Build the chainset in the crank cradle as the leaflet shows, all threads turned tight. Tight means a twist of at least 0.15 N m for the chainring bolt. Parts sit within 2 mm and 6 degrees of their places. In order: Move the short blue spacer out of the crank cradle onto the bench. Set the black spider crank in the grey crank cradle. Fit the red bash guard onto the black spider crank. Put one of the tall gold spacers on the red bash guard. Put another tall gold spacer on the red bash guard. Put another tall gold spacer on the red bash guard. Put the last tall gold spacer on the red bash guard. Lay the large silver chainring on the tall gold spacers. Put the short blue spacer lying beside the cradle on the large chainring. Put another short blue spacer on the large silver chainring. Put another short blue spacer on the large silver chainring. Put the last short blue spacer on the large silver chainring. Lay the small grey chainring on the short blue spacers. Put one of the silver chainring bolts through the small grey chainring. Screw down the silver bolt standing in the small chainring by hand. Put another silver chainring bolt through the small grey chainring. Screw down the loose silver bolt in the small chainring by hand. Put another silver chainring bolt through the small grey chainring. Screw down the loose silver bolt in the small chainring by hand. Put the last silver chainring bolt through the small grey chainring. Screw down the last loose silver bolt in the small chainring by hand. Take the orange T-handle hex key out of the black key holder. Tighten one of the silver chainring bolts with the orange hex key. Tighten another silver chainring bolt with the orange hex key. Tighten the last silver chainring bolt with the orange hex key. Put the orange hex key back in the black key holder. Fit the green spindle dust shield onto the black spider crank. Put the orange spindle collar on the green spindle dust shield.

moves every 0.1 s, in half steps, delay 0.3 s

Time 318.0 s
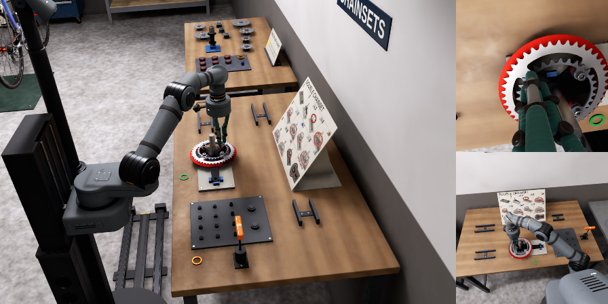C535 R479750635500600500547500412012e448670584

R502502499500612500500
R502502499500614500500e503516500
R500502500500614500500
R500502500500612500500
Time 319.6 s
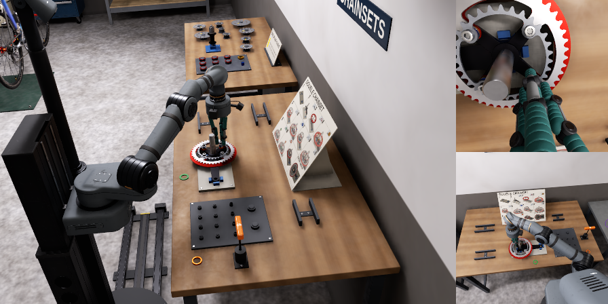C535 R479750634501600500431501573019e449680584

R500500500500418500500
R498500501500398500500e500488503
R500500500500390500500
R502500499502388499500
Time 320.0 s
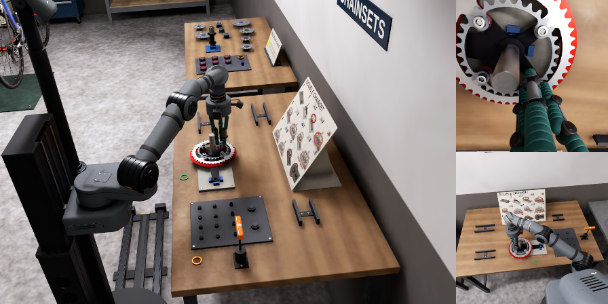C535 R479750634500600500409500542019e449678584

R500500500502388499500
R500498500500388500500
R500500500500388500500e500492500
R500502500502388499500
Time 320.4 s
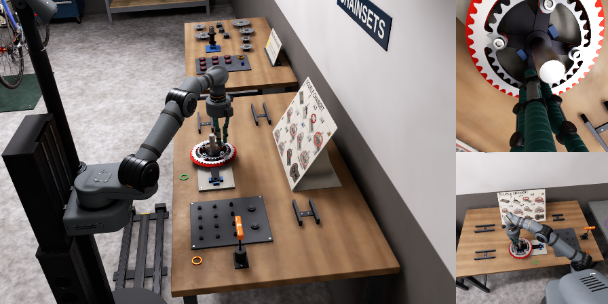C535 R479750634500600500413500450019e449674584

R502500499502388499500
R500498500500386500500
R500500503499388498500
R498500501500388500500
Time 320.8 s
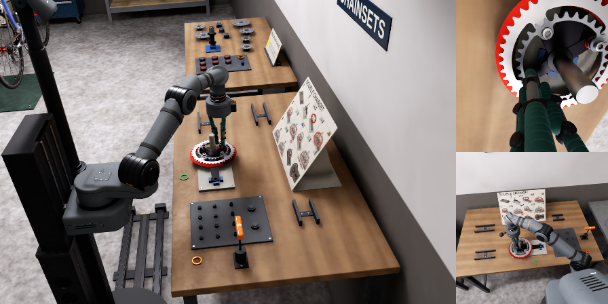C535 R479750634500600500470500405019e449672584

R499500498500388500500e499498498
R502500499502388499500
R502500499500388500500
R500500500500388500500
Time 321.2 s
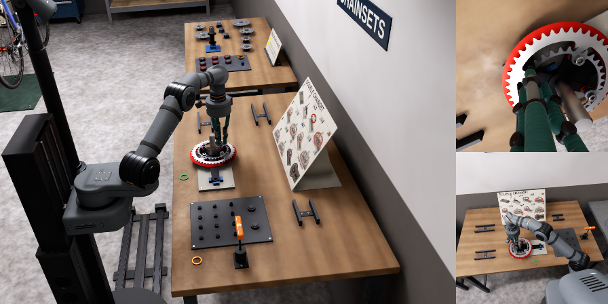C535 R479750635500600500553500415019e448670584

R498500501500388500500
R500500500502388499500
R500500500500388500500
R500500500499388498500
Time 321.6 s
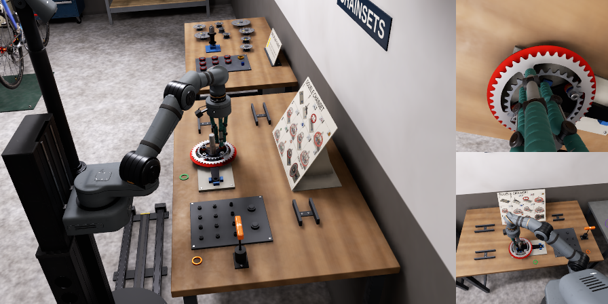C535 R479750635500600500600500495019e448668585

R501500502500386497500e498500501
R500500500500388500500
R500500497500388500500
R500500500500388500500
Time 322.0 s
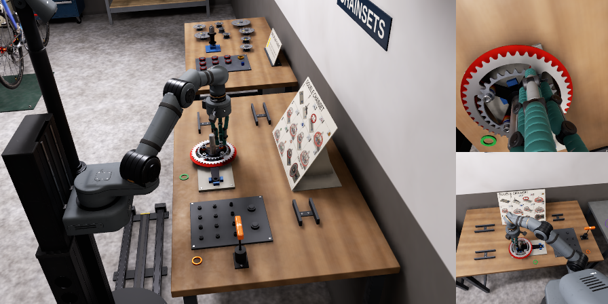C535 R479750635500600500569500572019e448667585

R500500500500388500500
R500500500502396499500
R500500500500436497500
R500500500499478498500
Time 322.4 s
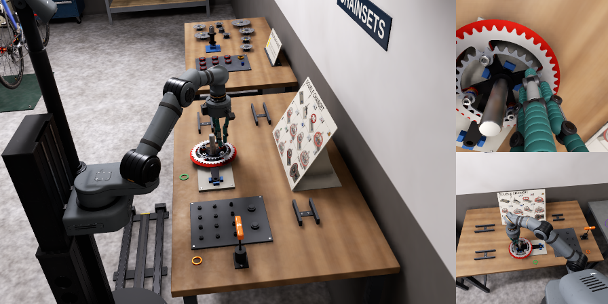C535 R479750634499600500502500600019e448666586

R498500501500496500500
hold
hold
R502498499500502500490
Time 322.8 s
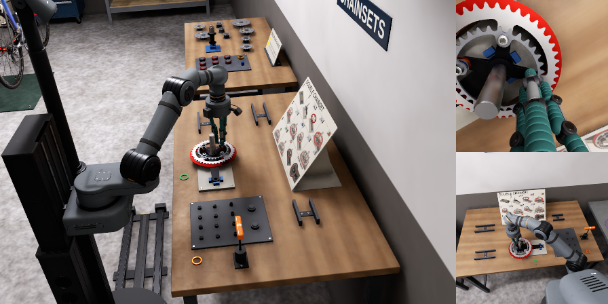C535 R479750635500600500473500596019e448665586

hold
hold
hold
hold
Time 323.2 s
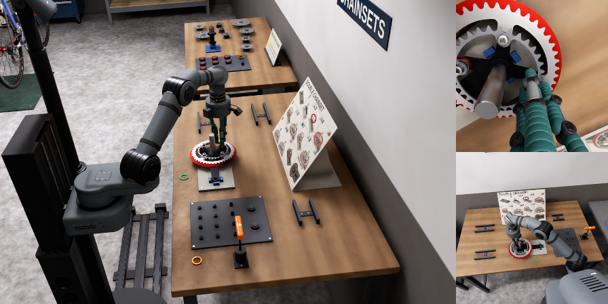C535 R479750634500600500473500596013e448665585

hold
R500500500500504500500
R500500500500524500500
R500500500500552500500
R502500499498580501500e503508500
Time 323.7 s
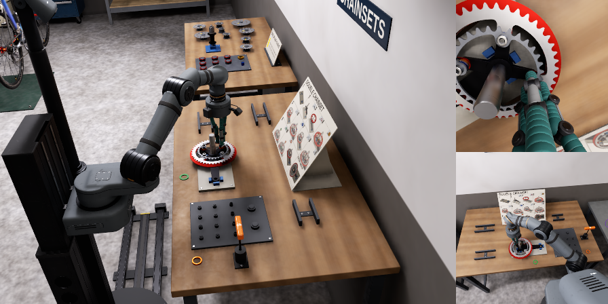C535 R479750635500600500474500596012e448665585

R502500499498600501500
R502500499500608500500
R500500500500610500500
R500500500500610500500e500508497
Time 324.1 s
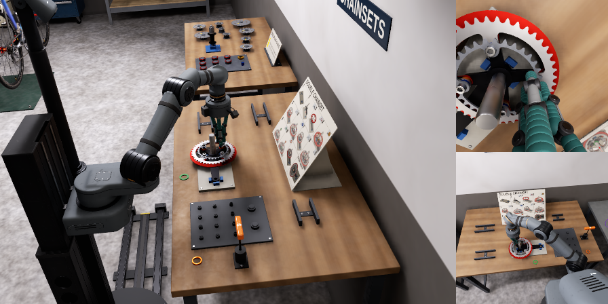C535 R479750635500600500520500598012e448666586

R502500499500610500500
R502500499501610502500
R502500499501610502500
R502500499500612500500e502510499
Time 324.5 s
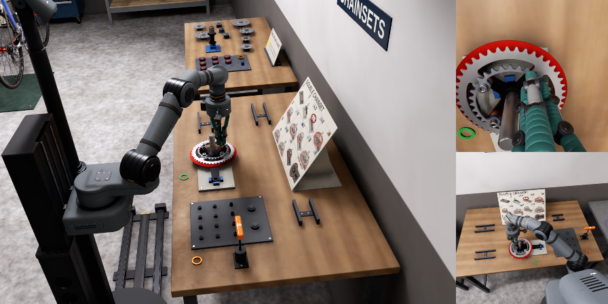C535 R479750635500600500591500541012e448667585

R500500500498612501500
R502500499500610500500
R502500499500610500500
R502500499500610500500
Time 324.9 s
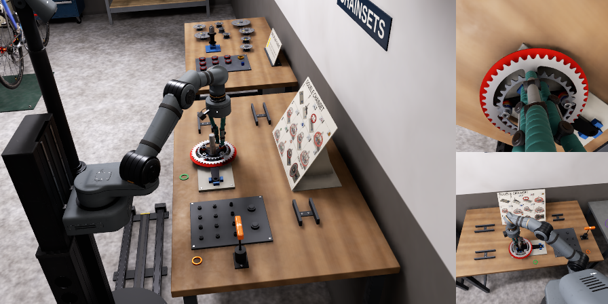C535 R479750635500600500595500469012e448669585

R502500499500610500500e500516494
R502500499500610500500
R502500499500610500500
R502500499500610500500
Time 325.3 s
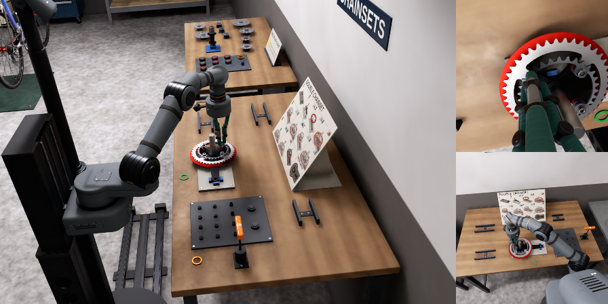C535 R479750635500600500531500405012e448671584

R502500499500610500500
R502500499500610500500
R502500499500610500500
R502500499500610500500e502516499
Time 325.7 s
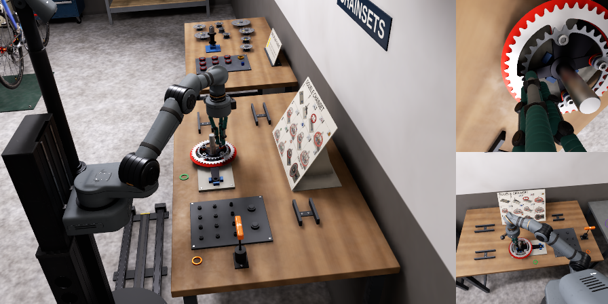C535 R479750635500600500459500409012e449673584

R502500499500612500500
R502500499500610500500
R500500500498610501500
R500500500498610501500e503522503
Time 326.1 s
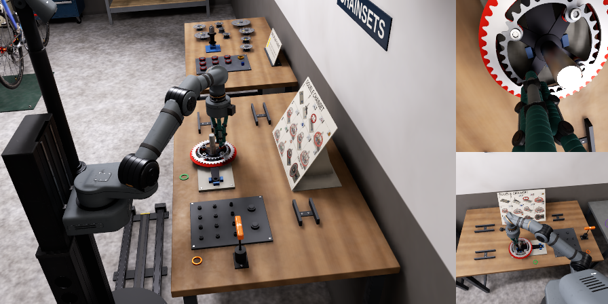C535 R479750635500600500402500480012e449676584

R502500499500604500510
R502500499500564500507
R500500500500522500500
hold
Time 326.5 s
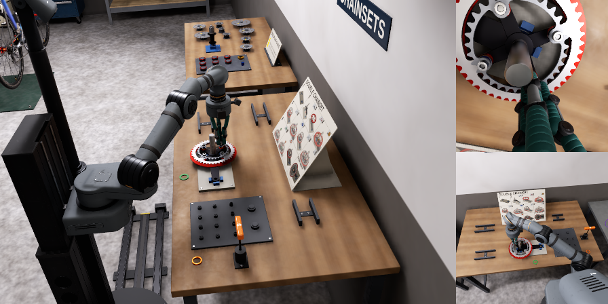C535 R479750635500600500414500550012e449679584

R498500501500494500500
R500500500500472500500
R500500500500448500500
R498500501500420500500
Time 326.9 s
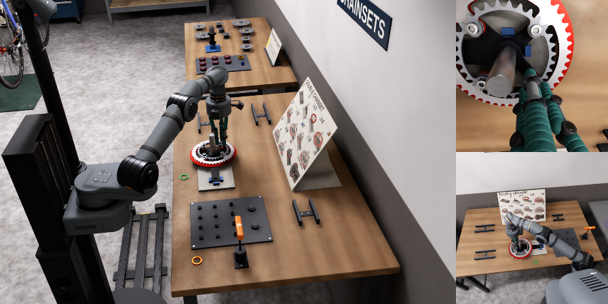C535 R479750634500600500425500566019e449680584

R500500500500400500500
R500500500500392500500
R500500500502390499500
R500500500502390499500
